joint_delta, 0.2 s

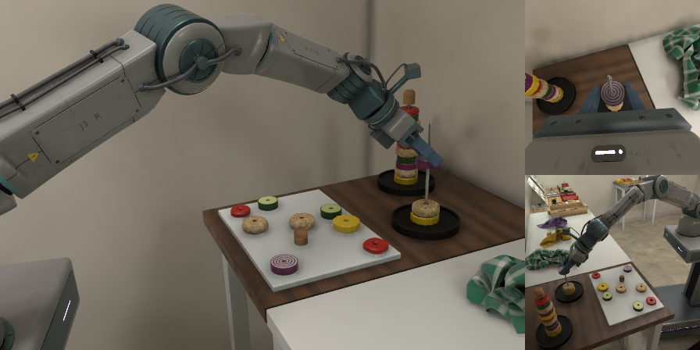R joints -23 61 15 53 -58 38 -116, 814 336 149, 71 -1 -71, 0 -100 1, 45. Torso joints 541. Camera 395 -552 494, 11 93 -36, 99 -14 -6

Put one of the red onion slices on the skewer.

R488530471512479463547498
